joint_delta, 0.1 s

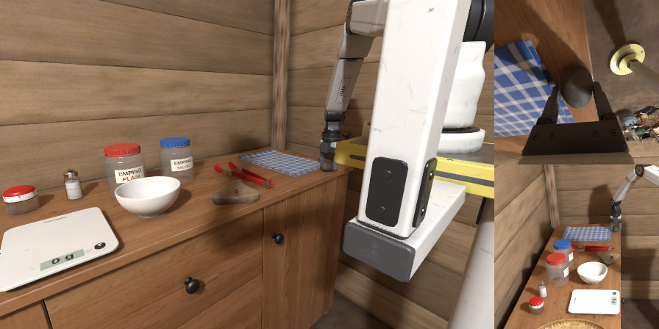R joints 48 67 72 0 41 48, 475 -407 25, 0 0 -100, -99 11 0, 48. Camera 9 393 287, 73 -62 -29, -65 -76 -1

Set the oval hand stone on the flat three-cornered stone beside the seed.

R499482512500505501490
